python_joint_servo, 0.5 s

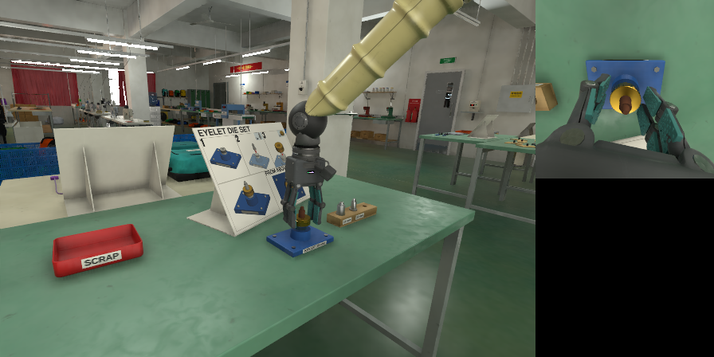R joints 150 -5 4 104 3 -45 36, 729 -151 68, 0 0 -100, 54 84 0, 54. Torso joints 455. Base. Camera 417 430 334, 56 -78 -26, -81 -59 3
arm.servo_j([2.613, -0.089, 0.064, 1.819, 0.060, -0.791, 0.633])
arm.gripper.move(0.054)
torso.move(0.455)
base.move(0.000, 0.000, 0.000)

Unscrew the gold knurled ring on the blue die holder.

arm.servo_j([2.613, -0.235, -0.063, 1.816, 0.322, -0.824, 1.397])
